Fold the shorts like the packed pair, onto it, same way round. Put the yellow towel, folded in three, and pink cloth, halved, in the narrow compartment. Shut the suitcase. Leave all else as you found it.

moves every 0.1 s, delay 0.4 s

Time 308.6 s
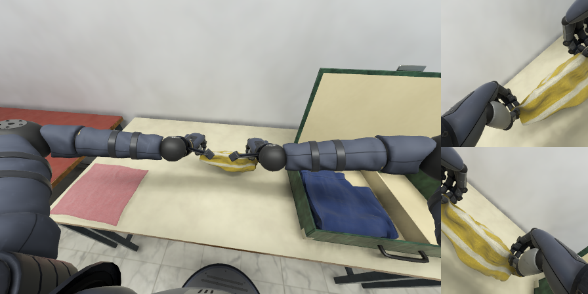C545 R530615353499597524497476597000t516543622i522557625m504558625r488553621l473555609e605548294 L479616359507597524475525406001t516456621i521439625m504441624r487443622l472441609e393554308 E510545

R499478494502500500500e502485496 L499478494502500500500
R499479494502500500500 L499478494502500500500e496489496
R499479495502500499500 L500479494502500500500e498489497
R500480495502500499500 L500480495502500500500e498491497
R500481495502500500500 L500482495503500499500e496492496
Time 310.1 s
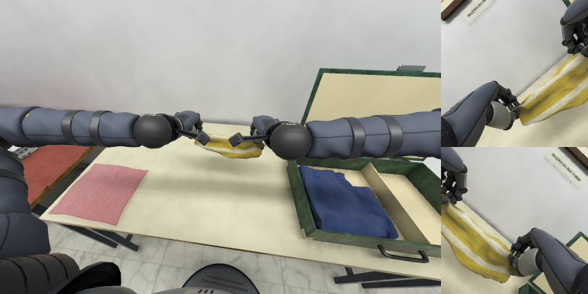C545 R529584345500593536497464593000t516543622i522557625m504558625r488553621l473555609e608532288 L478584351508593536476537410001t516456621i521439625m504441624r487443622l472441609e388542303 E510545

R500500500 L500500500
hold
Rt501511496i499491497
R500499500t500508497i499493498m501497499
Rt500506498i499494498
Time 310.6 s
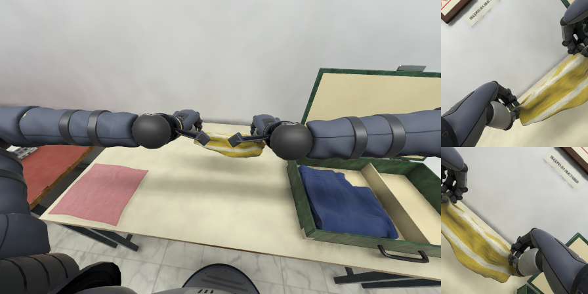C545 R529583345501593537497463593000t516543622i522557625m504558625r488553621l473555609e608532288 L478583351508592537476538411001t516456621i521439625m504441624r487443622l472441609e388542302 E510545

R500499500t500503499i499496499m500499500r500502500l500502500
R500499500t500496501i499500500m500501500r500505500l500505500
Rt499492501i500503500m500502500r500507500l500507500
Rt499492501m500502500r500506500l500506500
Rt499494501
Rt500495500i500504500m500504500r500504500l500504500
Rt500496500
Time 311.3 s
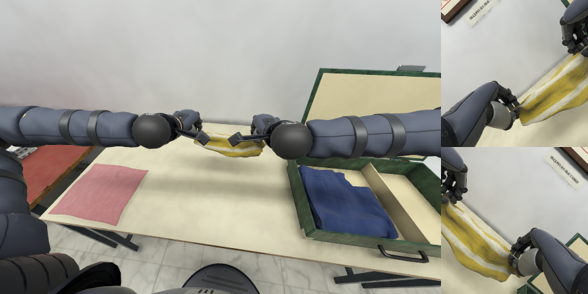C545 R529582345501593537497463593002t516541623i521557625m504558625r488555621l473557609e608531288 L478583351508592537476538411001t516456621i521439625m504441624r487443622l472441609e388542302 E510545

R500499499
hold
R500499500t500497500i500503500m500503500r500503500l500503500
Ri500503500
R500499500r500503500
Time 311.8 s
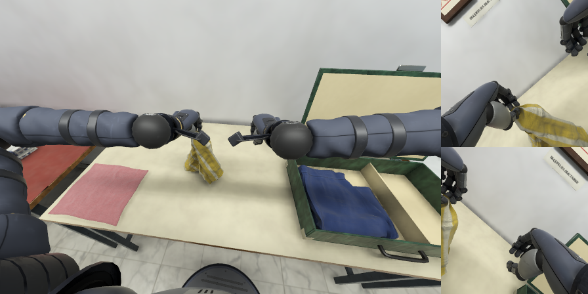C545 R529582345501593537497463593015t515532624i521561625m504562625r488562621l473564609e608531288 L478583351508592537476538411000t516456621i521439625m504441624r487443622l472441609e388542302 E510545

hold
Rt500497500i500504500m500503500r500504500l500504500
Rr500503500
R500499500
hold
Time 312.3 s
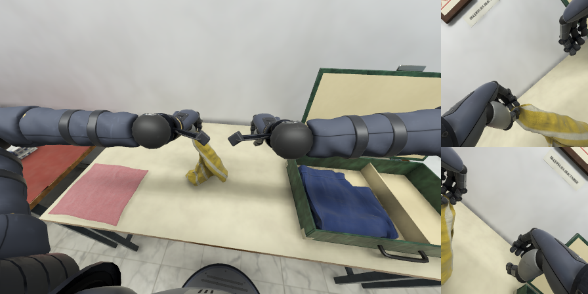C545 R529582345501593537497463593023t515528624i521565625m504566625r488566621l473568609e608531288 L478583351508592537476538411000t516456621i521439625m504441624r487443622l472441609e388542302 E510545

Rt501497500i500502500m500502500r500502500l500502500
R501500500501500500500 L500499500501500499500
R501499499502500500500t500496500i500503500m500503500r500503500l500503500 L501497499502500499500
R502499498503500500500 L501494499502500500500
R502499498503500500500t500497500i500503500m500503500r500503500l500503500 L501492499503500500500
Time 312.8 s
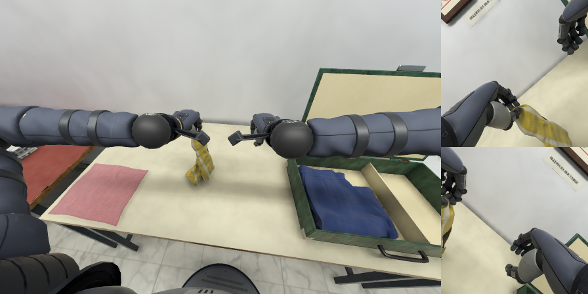C545 R529582345501593537497463593029t514525624i521570625m504569625r488570621l473572609e608531288 L478583351508592537476538411000t516456621i521439625m504441624r487443622l472441609e388542302 E510545

R503500498502500500500 L502490499
R504500499502500500500t500497500i500503500m500504500r500503500l500503500 L502488499502500500500
R505499499503500500500 L502487500503500500500
R505499498503500499500t500496500i500503500m500503500r500503500l500503500 L502486499503500500500
R504499497503500499500 L503485499503500499500e501491499
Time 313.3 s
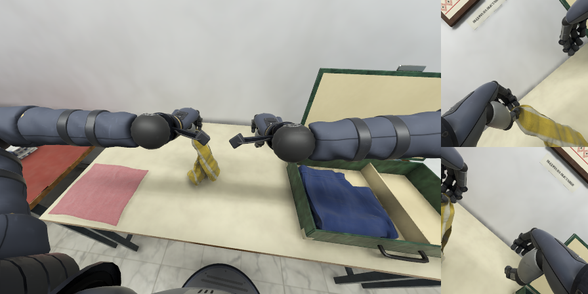C545 R530581345501591541497459591037t515521624i521573625m504573625r488573622l473575609e609532288 L479580351508591541476541412000t516456621i521439625m504441624r487443622l472441609e387541302 E510545

R505499498t500497500i500503500m500503500r500503500l500503500 L503484499
R506499498502500500500e504498495 L502484499502500500500
R505499498503500500500t500497500i500503500m500503500r500504500l500503500 L502484499503500500500
R504500498503500500500m500502500 L503485499503500500500
R504500498502500500500t500496500i500503500m500503500r500503500l500503500 L503486499503500500500
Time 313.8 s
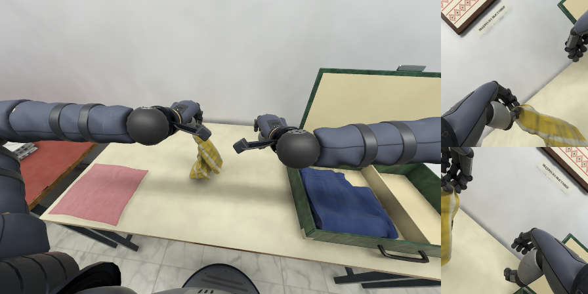C545 R532581344502589545496455589046t515516624i521577625m504577625r487577622l473580609e611533286 L480573351509589545476546414000t516456621i521439625m504441624r487443622l472441609e388538302 E510545

R505500498502500499500r500502500 L502487500
R504500498502500499500t500497500i500503500m500503500r500503500l500503500 L502489499502500499500
R503499499503500500500 L501490499503500499500
R502499499503500500500i500502500m500502500 L501492499503500500500
hold
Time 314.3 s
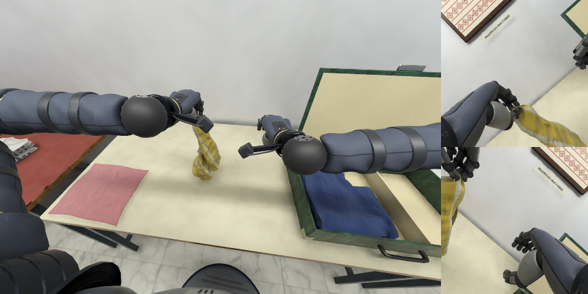C545 R535580343502587549497451587053t515513624i521581625m504581625r487582622l473584609e613533284 L481565351509587549476550417000t516455621i521439625m504441624r487443622l472441609e390535302 E510545

hold
hold
R500500500
hold
hold
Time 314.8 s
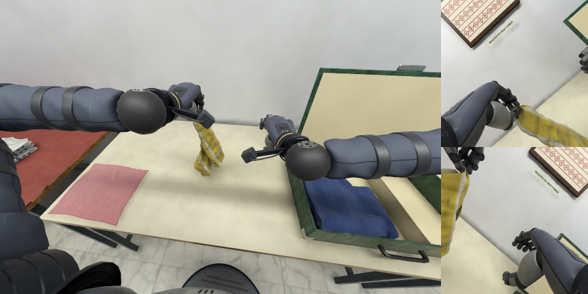C545 R536580343502585553496447585059t515510624i521584625m504584625r487585622l473587609e614534283 L482560350510585553477553419000t516455621i521439625m504441624r487443622l472441609e390533303 E510545

hold
hold
hold
hold
hold
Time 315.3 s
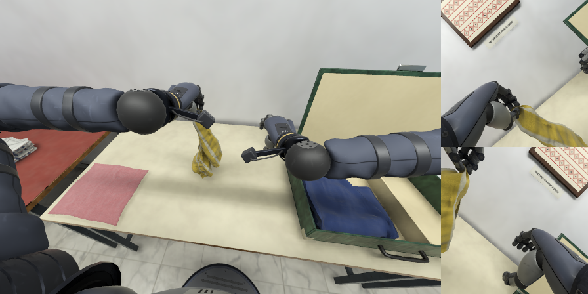C545 R536580343502585553496447585060t515510624i521584625m504584625r487585622l473587609e614534283 L482560350510585553477553419000t516455621i521439625m504441624r487443622l472441609e390533302 E510545

hold
hold
hold
hold
hold
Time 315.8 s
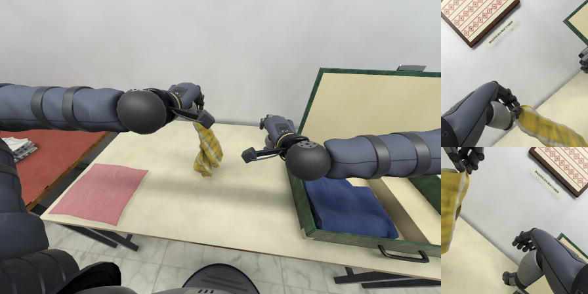C545 R536580343502585553496447585060t515510624i521584625m504584625r487585622l473587609e614534283 L482560350510585552477553419000t516455621i521439625m504441624r487443622l472441609e390533302 E510545

hold
hold
hold
hold
hold
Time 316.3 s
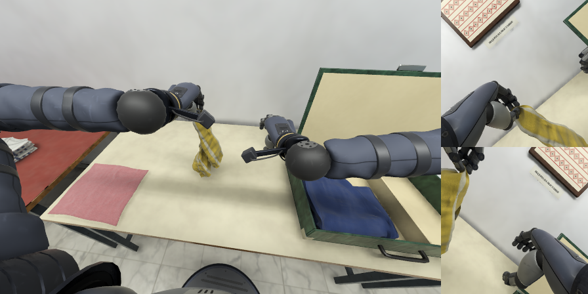C545 R536580343502585553496447585060t515510624i521584625m504584625r487585622l473587609e614534283 L482560350510585552477553419000t516455621i521439625m504441624r487443622l472441609e390533302 E510545

hold
hold
hold
R500500500498499504500 L500498502500505500500
R500501501497497507500 L500497503500509500500
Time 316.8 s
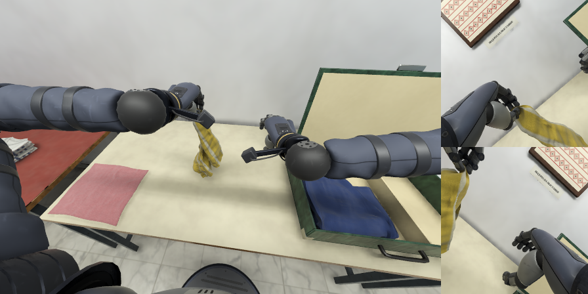C545 R536580343502585553496447585060t515510624i521584625m504584625r487585622l473587609e614534283 L482560350510585552477553419000t516455621i521439625m504441624r487443622l472441609e390533302 E510545

R499501502497496508500 L499497503500510499500
R498501502497496509500 L499496503499510499500
R498502502496497509500 L499496504499510500500
R499503502496497509500 L500496505500510500500
R498503502496496509500 L500496506500510500500
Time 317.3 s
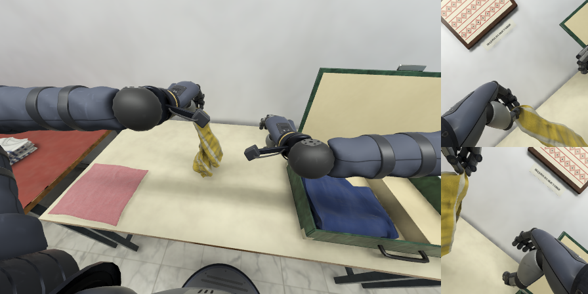C545 R536580343498586551497449586060t515510624i521584625m504584625r487585622l473587609e616535281 L482560351512585552473553420000t516455621i521439625m504441624r487443622l472441609e387534300 E510545

R498502502497496509500e506503492 L500496506499510500500
R498502502497497509500 L500495505499511500500
R497502503496497509500 L499495506500510500500
R497504503496496509500 L500495506500510500500e496498494
R497503503497496509500 L500495507499510500500
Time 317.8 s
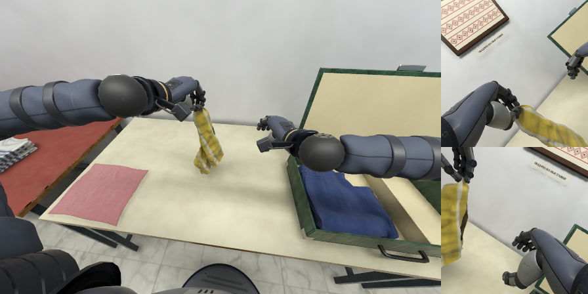C545 R534581344479588544499455589060t515510624i521584625m504584625r487585622l473587609e621539276 L482557354523585547457552427000t516456621i521439625m504441624r487443622l472441609e382538295 E510545

R497503502497497509500 L500494507499510499500
R497503503497497508500 L500494506499510499500
R497504503496496508500 L500495506500510500500
R497504502496496509500 L500495507500510500500
R497503503497497509500 L500495507499510500500
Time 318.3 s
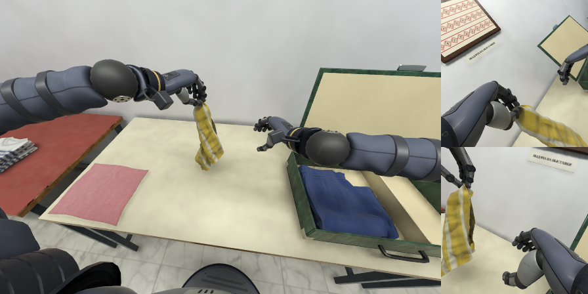C545 R532583345462585536500461592060t515510624i521584625m504584625r487585622l473587609e624542273 L483555357531586541443551436000t516456621i521439625m504441624r487443622l472441609e380537291 E510545

R497503503496497509500 L501495506500510500500
R497503503496497509500 L501495506500510500500
R497503502497496509500 L500495506499510500500
R497503502497496509500 L500495506499511500500
R498503502496497509500 L500496506500511500500
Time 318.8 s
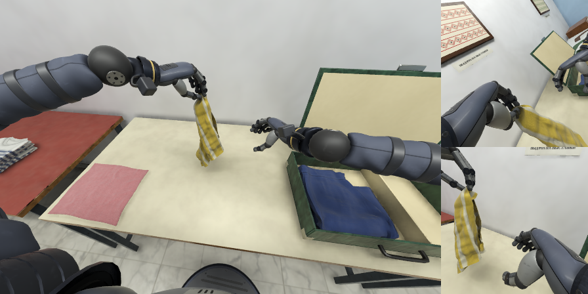C545 R529585346446580527500468595060t515510624i521584625m504584625r487585622l473587609e626546271 L483552360539586533432551447001t516456621i521439625m504441624r487443622l472441609e380537292 E510545

R498504503496497508500 L500496505500510500500
R498503503497497508500 L500496504500510500500
R498503502497496509500 L500497504499510500500
R498503501496496509500 L501497504499510500500e509500510
R499502501496497509500 L501497504500510500500
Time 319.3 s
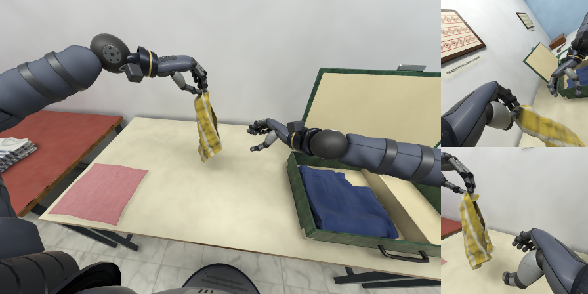C545 R527586347432571517498475597060t515510624i521584625m504584625r487585622l473587609e627549271 L483549363544586524423550461001t516456621i521439625m504441624r487443622l472441609e382540296 E510545

R499501502497497508500 L500497503500510500500
R500501501498498505500 L499499502
L500500501
L500500500500500500500
R500500499 L500499499
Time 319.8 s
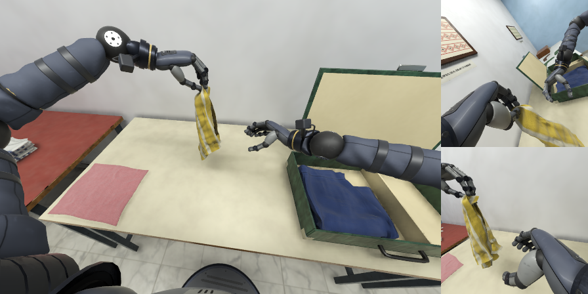C545 R526587348420560508495481598060t515510624i521584625m504584625r487585622l473587609e626550271 L484548365548586515417550476001t516456621i521439625m504441624r487443622l472441609e387541301 E510545

hold
hold
hold
hold
hold
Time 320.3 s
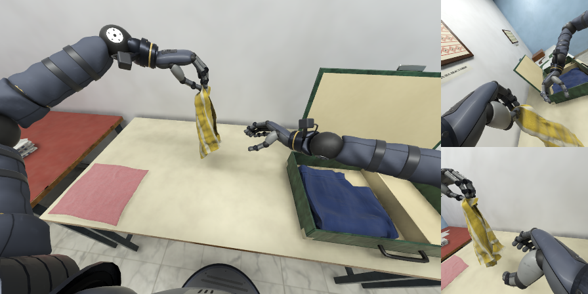C545 R526587348418556505494483598060t515510624i521584625m504584625r487585622l473587609e626549272 L484547366549587512416550480001t517456621i521439625m504441624r487443622l472441609e388542303 E510545

hold
L500500500
hold
hold
hold
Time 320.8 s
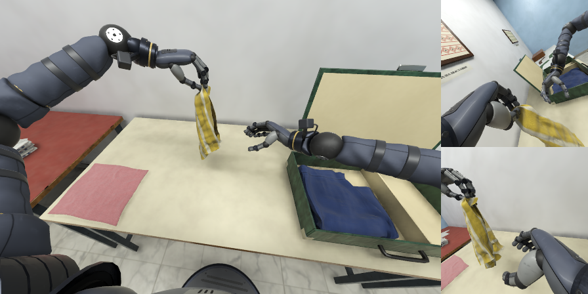C545 R526587348418556505494483598060t515510624i521584625m504584625r487585622l473587609e626549271 L484547366549587512416550480001t517456621i521439625m504441624r487443622l472441609e388542303 E510545

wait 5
R497502500499502503500t500501500i500499500m500499500r500499500l500499500
R494504500497503506500t500502500m500500501r500498500l500498500
R493506501497504506500t501506500i500497500m500499500
R492505502497505506500t500502500i500497500m500497500r500497500l500498500
R491506501496505507500t500506500i500497500m500498499
R490506501497504507500t500500501i500498500m500497500r500497500l500498500
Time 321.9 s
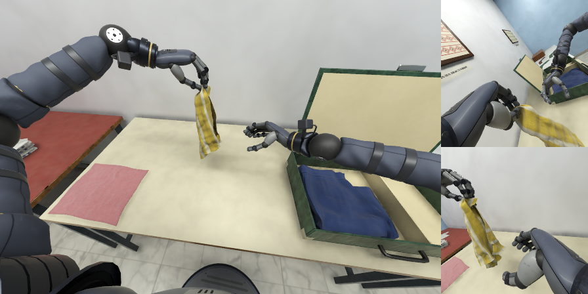C545 R525588348416554506497484599059t515510624i521584625m504584625r487584622l473586609e626551271 L484547366549587512416550480001t517456621i521439625m504441624r487443622l472441609e388542303 E510545

R489507501497504507500t500504500i500498500m500499500
R490507502497504507500t501508499i500495500m500498500r500498500l499498500
R491506502497505507500t500501500i500499500m500499500
R492506501497505507500t500505500i500496500m500497500r500498500l500497500
R493505500496504507500t499497500i500499500m500497500l500498500
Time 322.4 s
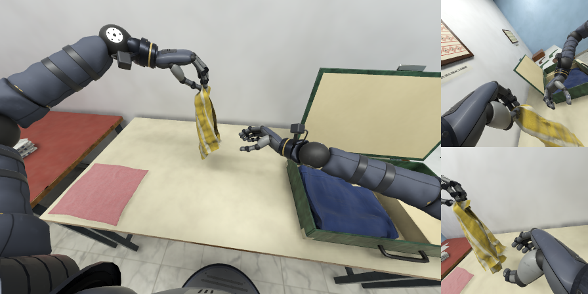C545 R519591349411544510506490599051t515515624i521580625m504581625r487580622l473583609e625567272 L483547366549587512416550480001t517456621i521439625m504441624r487443622l472441609e388542303 E510545

R495504500497504506500t500498500
R497502501498503504500i500501500
hold
R500500500
hold
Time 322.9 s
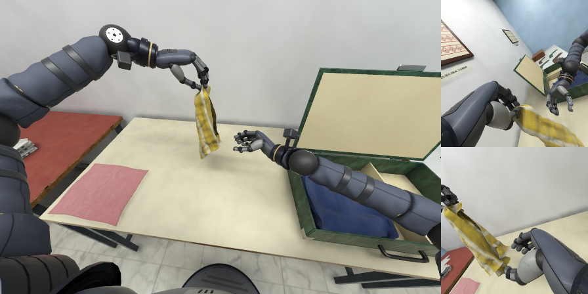C545 R515594350407533515515499599043t515519624i521576625m504578625r487578622l473579609e620582271 L483547366549587512416550480001t517456621i521439625m504441624r487443622l472441609e388542303 E510545

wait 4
R500496500e501492501 L500496500e500496500
R500488500e501485501 L500488500e500489500
R500480500e501480500 L500480499e500482500
R500475499e501477500 L500475499e501478500
R500474499e501476501 L500474499e501477501
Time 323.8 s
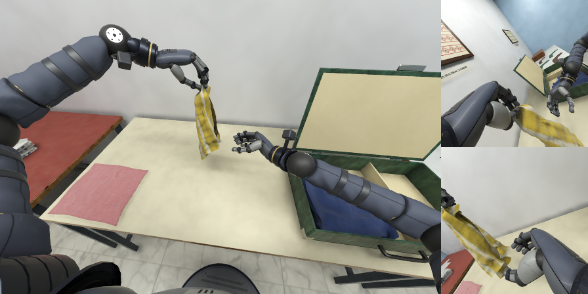C545 R514594350406531516517500599045t515517624i521577625m504577625r487578622l472579609e619585270 L483547366549587512416550480001t517456621i521439625m504441624r487443622l472441609e388542303 E510545

R500477500e501478500 L500477500e501478500
R500480500e500480500 L500480500e500479500
R500481500e500481500 L500481500e500480500
R500484499e500483499 L500483499e500482500
R500490499e499487498 L500490499e499486500
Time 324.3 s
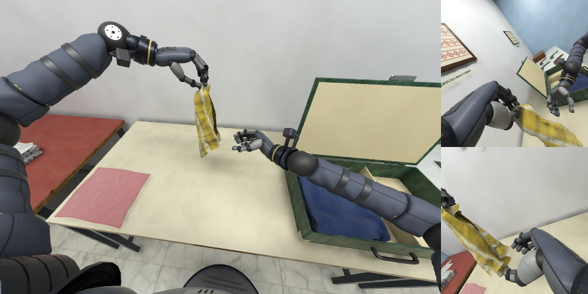C545 R514592350406531516517500599045t515517624i521577625m504577625r487578622l472579609e620583271 L483546366549587512416550480001t517456621i521439625m504441624r487443622l472441609e388542303 E510545

L500497500
hold
hold
hold
hold
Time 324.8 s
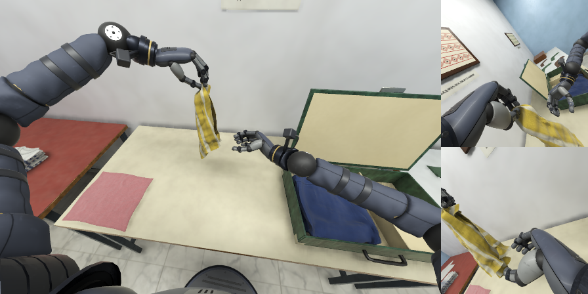C545 R514594350406531516517500599045t515517624i521577625m504577625r487578622l472579609e619584271 L484547366549587512416550480001t517456621i521439625m504441624r487443622l472441609e388542303 E510545

hold
hold
R498499500501505501500t500502500i500499500r500498500l500499500
R496498500501511502500t500506500i500497500m500499500r500497500l500497500
R494497499501514502500t500501500i500499500m500500501
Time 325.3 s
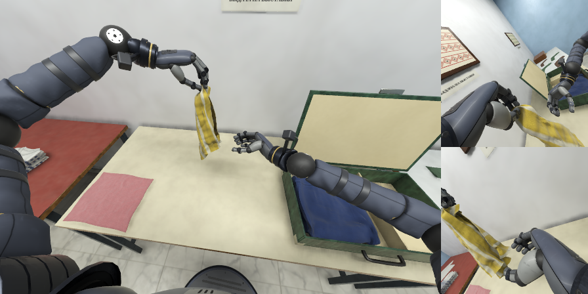C545 R514594350406531516517500599045t515517624i521577625m504577625r487578622l472579609e619584271 L483548366549587512416550480001t517456621i521439625m504441624r487443622l472441609e388542303 E510545

R494495499502514502500t500506499i500496500m500498500r500497500l500497500
R493495499502514502500t500500501i500498500m500497500
R492495500502514503500t500503500m500499500r500497500l500498500
R492495500502514503500t500509498i500495499m500497499e474524503
R492495500501514502500t500501500i500499500m500499500r500497500l500497500
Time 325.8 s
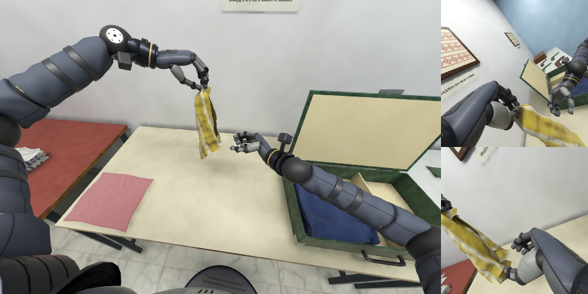C545 R513594351409529529530500595040t515521624i521575625m504577625r488575622l472577609e614594269 L483548366549587512416550480001t517456621i521439625m504441624r487443622l472441609e388542303 E510545

R492495500501514502500t500504500i500498500m500498500l500498500
R492495500502514503500t500497501i500499500m500498500r500498500l500497500
R492496500502513503500i500498500m500495500
R493497500501513502500t500503500i500498500m500499500r500498500l500497500
R494497500501514502500t500501500m500498500r500498500e470511505
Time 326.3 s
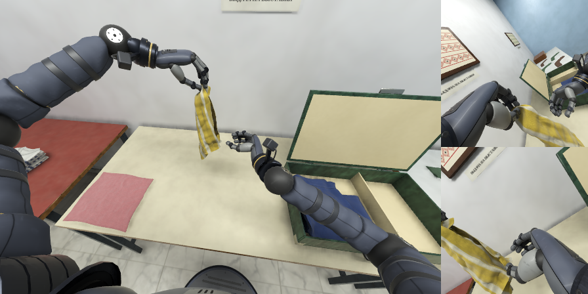C545 R510590352418524553554499584030t515528623i521570625m504574625r488572622l472574609e601608269 L483547366549587512416550480001t517456621i521439625m504441624r487443622l472441609e388542303 E510545

R495497500502513502500t500504499i500499500l500499500
R497499500501508501500t501510497i500495499m500496499
Rt500501500i500500501m499500500
Rt500505500i500497500m500499500
Rt499493502i500502501m500499501
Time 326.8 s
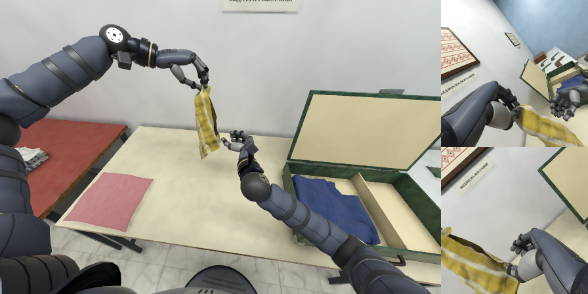C545 R507588352434519573574500567027t515528624i521568625m504571625r488569622l472570609e584617271 L484547366549587512416550480001t517456621i521439625m504441624r487443622l472441609e388542303 E510545

Ri500501500
R499499500
R496498501501501500500
R494497502501502501500
R492497503501503501500
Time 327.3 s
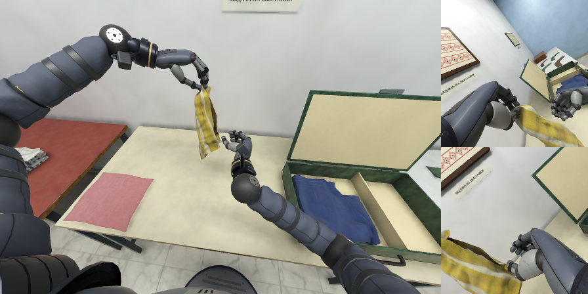C545 R506588353439517577578500562020t515532624i521566625m504568625r488568622l472570609e579619271 L483547366549587512416550480001t517456621i521439625m504441624r487443622l472441609e388542303 E510545

R491496505501503501500
R490495505501503501500
R491496505501503500500
R492497506501503500500e488497508
R493497506501503501500e489496507
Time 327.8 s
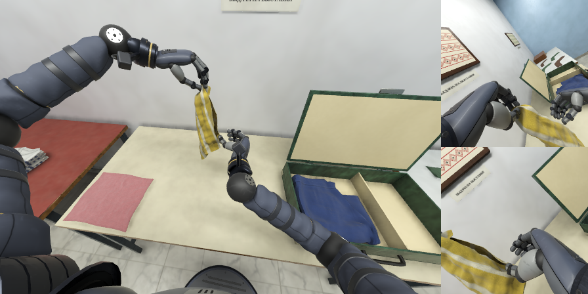C545 R504587353440516579580500560026t515527624i521568625m504567626r488568622l472570609e575619272 L483547366549587512416550480001t517456621i521439625m504441624r487443622l472441609e388542303 E510545

R494498507
R495499507
R497499508
R498499508
R499500508
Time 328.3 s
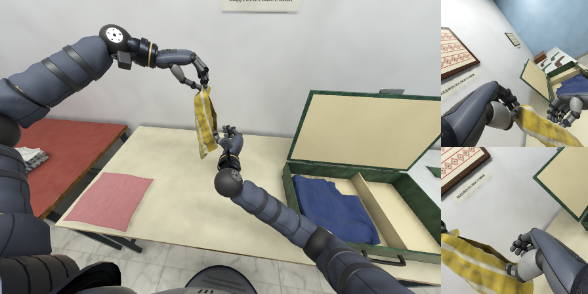C545 R499585357445514583583500555026t515527624i521568625m504567626r488568622l472570609e568618276 L484547366549587512416550480001t517456621i521439625m504441624r487443622l472441609e388542303 E510545

R500499507
R500499507
R500500506
hold
R501500501
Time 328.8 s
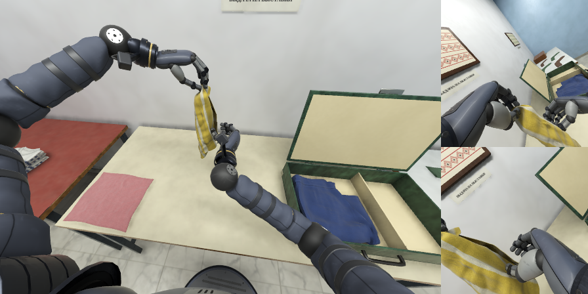C545 R497585361446513583584500555026t515527624i521568625m504567626r488568622l472570609e565617278 L484548366549587512416550480001t517456621i521439625m504441624r487443622l472441609e388542303 E510545

hold
hold
hold
hold
hold
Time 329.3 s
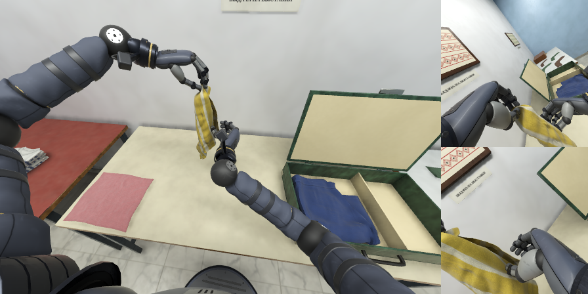C545 R497584364445513583583500555026t515527624i521568625m504567626r488568622l472570609e565616279 L483548366549587512416550480001t517456621i521439625m504441624r487443622l472441609e388542303 E510545

hold
hold
hold
hold
hold
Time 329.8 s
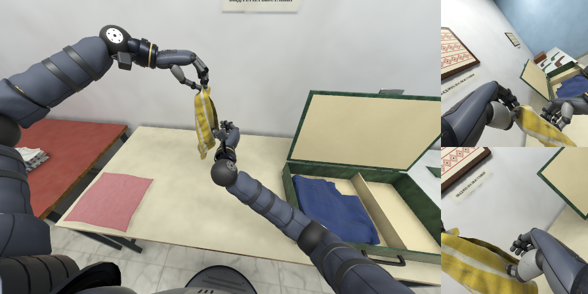C545 R497584364446513583584500555026t515527624i521568625m504567626r488568622l472570609e565616279 L483548366549587512416550480001t517456621i521439625m504441624r487443622l472441609e388542303 E510545

hold
hold
hold
hold
hold
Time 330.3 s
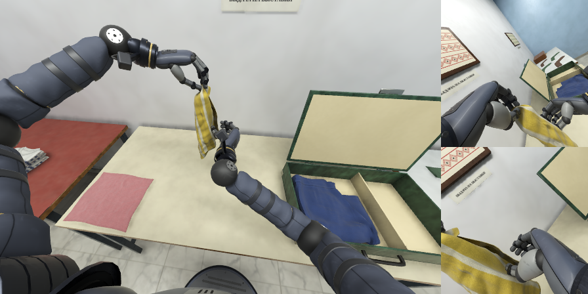C545 R497584364446513583584500555026t515527624i521568625m504567626r488568622l472570609e565616279 L483548366549587512416550480001t517456621i521439625m504441624r487443622l472441609e388542303 E510545

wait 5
R500500500t500502500i500499500m500499500r500495500l500495500
R500500501t501507498i500497499m500498499r500494500l500494500
R500500502t500503500i500498500
R501500503t501507498i500496499m500497499r500497500l500497500
Rt500497500i500501500m500501500
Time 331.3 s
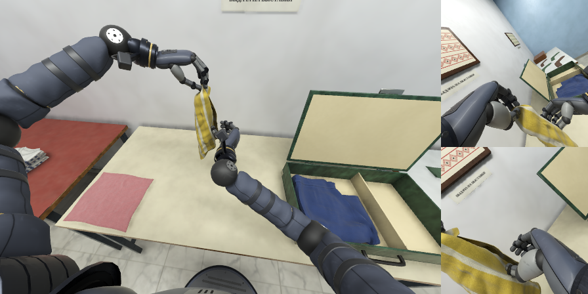C545 R497584364446513583584500555026t515527624i521568625m504567626r488568622l472570609e565616279 L484548366549587512416550480001t517456621i521439625m504441624r487443622l472441609e388542303 E510545

R500499501t500505499i500497499m500499500
Rt499499502i500499501m500498501
Ri500498501m500496501
Rt500500501i500497501m500496500
Rt500505499i500498500m500498500r500496500l500496500
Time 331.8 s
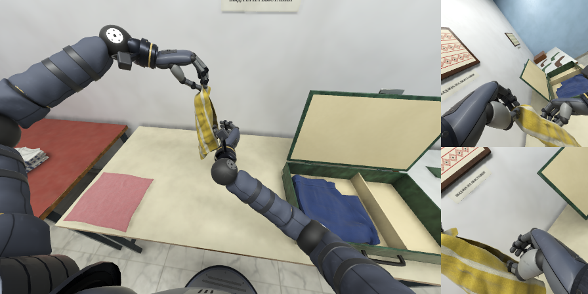C545 R498585365446514583584500555017t516533623i521564625m504564625r488562622l472564609e565616279 L484548366549587512416550480001t517456621i521439625m504441624r487443622l472441609e388542303 E510545

Rt501511497i500495498m500497499r500495500l500495500
Rt500503499i500498499m500499499r500495500l500495500
Rt501506498i500495499m500498499
Rt501510496i499493498m500497499
Rt502514494i499492497m500496498
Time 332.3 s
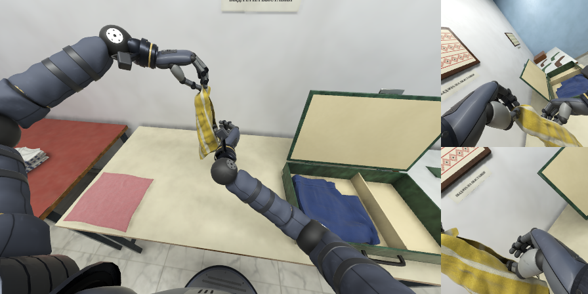C545 R497584365446513583584500555013t515534624i521561626m504561625r488560622l472562609e565616279 L483548366549587512416550480001t517456621i521439625m504441624r487443622l472441609e388542303 E510545

Ri500493498m500497499
Ri500493498r500499500l500499500
Rt501510496
Ri499492497m500499500
Rt501510496r500499500l500499500
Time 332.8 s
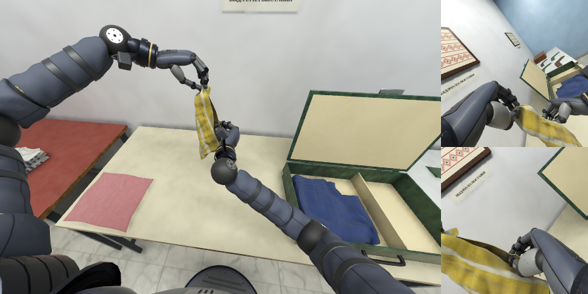C545 R497584365446513583584500555000t516543621i520556624m504557624r488555622l472557609e565616279 L483548366549587512416550480001t517456621i521439625m504441624r487443622l472441609e388542303 E510545

Rm500498500
hold
hold
Rt502511496i500491497r500499500
Rl500499500
